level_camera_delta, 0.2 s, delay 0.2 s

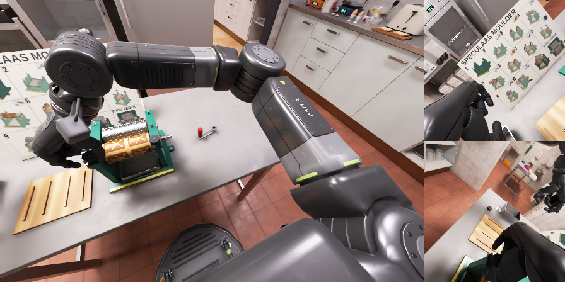R -269 307 159, 0 100 1, -92 1 -39, 21, tips 14 21 124, 15 70 125, 7 44 74, -10 40 66, -22 39 59. L -561 252 158, 0 100 0, 22 0 -97, 17, tips 17 -24 106, 17 -69 107, 6 -44 74, -10 -40 66, -21 -40 59. Base. Camera 1266, 5 80 60, 100 -6 0

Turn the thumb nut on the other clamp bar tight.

R484501529500500500498t501501500i500501500m500500499r500500499l500500500 L500500501500500500501t500500500i500500500m500500500r500500500l499500499 B500500501
